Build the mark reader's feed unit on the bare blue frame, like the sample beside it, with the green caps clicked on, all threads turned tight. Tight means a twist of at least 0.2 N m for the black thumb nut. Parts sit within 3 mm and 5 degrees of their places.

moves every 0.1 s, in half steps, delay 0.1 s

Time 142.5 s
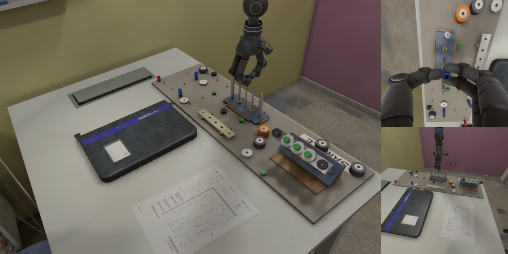C540 R536642476497600498418496443002t500486658i515510660m485510660e511518380

R499562497
R499562497e494520526
R496562498
R496556498
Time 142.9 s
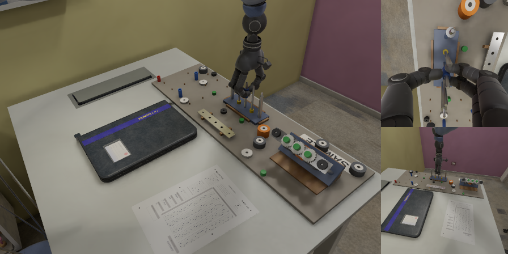C540 R536657476496600498418496443002t500486658i515510660m485510660e510522385

R497540496
R499522497
R497508496
hold
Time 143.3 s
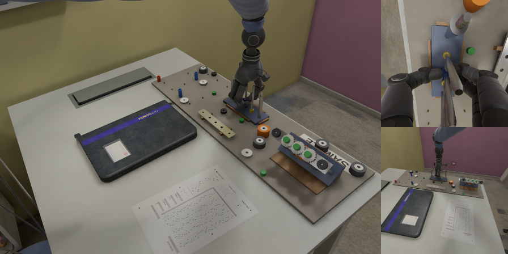C540 R536666476496600498418496443002t500485658i515510660m485510660e510525386

hold
R498494499
R498492499t500497500i500505500m500505500
R496490498t500487501i500516501m500516501
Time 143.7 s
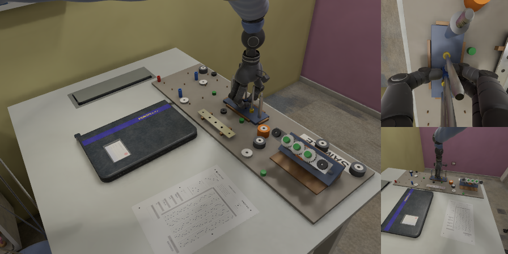C540 R536665476497600498418496443003t500485658i515510660m485510660e510525386

R496488498t500481501i500522500m500522500
R498476499t500483501i500519500m500519500
R499462497i500512500m500512500
R504442491500504500500
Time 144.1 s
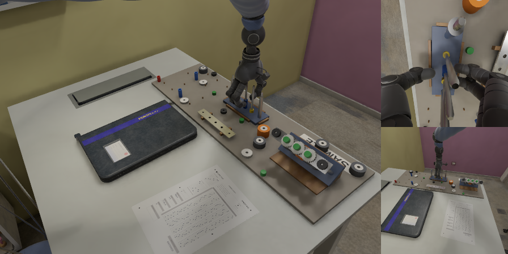C540 R536661476497600499418497443043t500466659i515531660m485531660e510524384

R512424484500510500500i500502500
R516412481500512500500
R518410475500514500500
R534426461498522499500
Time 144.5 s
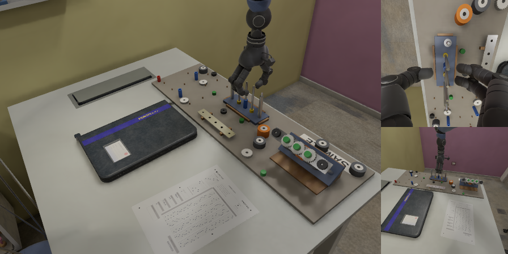C540 R540643471497600500413497450046t500465659i515533660m485533660e512518375

R550450444498534499500t500500499e502486463
R559472435500540500500
R563486432500542500500
R562504429500540500500
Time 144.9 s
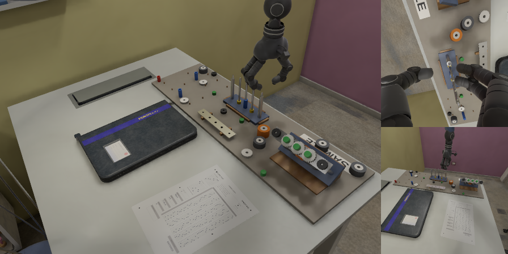C540 R553636458497600500403497477046t500465658i515533660m485533660e512517364

R560518433500540500500
R559530435498540499500
R557538439499538497500
R556542438499538497500
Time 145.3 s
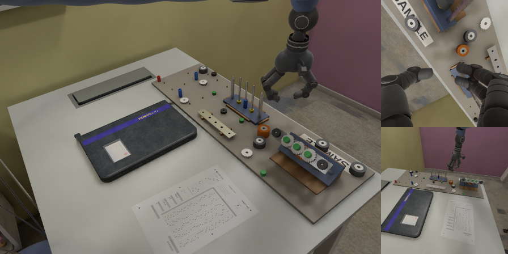C540 R567643444497600501400497508046t500465658i515533660m485533660e512519358

R555542435501538498500
R554544437501536498500
R554546437499536497500e499516517
R554546441499536497500e499520526
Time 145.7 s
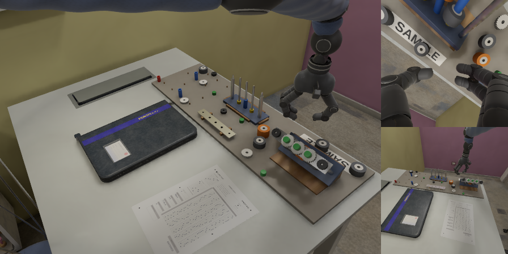C540 R580655430497600501407497536046t500465658i515533660m485533660e512522358

R553542443502534496500e501522522
R542536453501528498500
R527524466501520498500
R512510484
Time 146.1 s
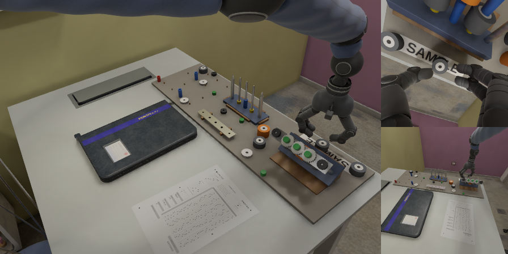C540 R590664421498600502417497555046t500465658i515533660m485533660e512526360

R502498492499502497500
hold
hold
R496508500
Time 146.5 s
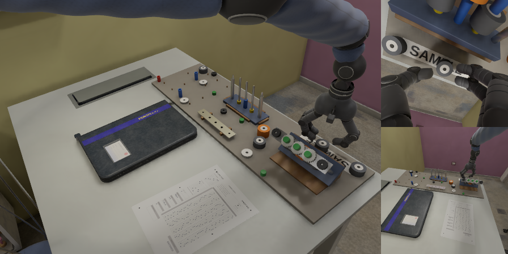C540 R590664420499600501417498556046t500465658i515533660m485533660e512526360

R496518500
R496522500
R496522498
R496516498
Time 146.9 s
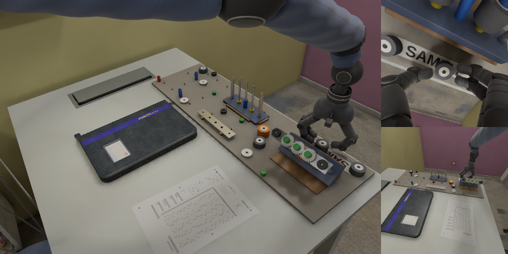C540 R590669420498600501417498556046t500465658i515533660m485533660e512528362

R498510499
R498504499
R496498498
hold
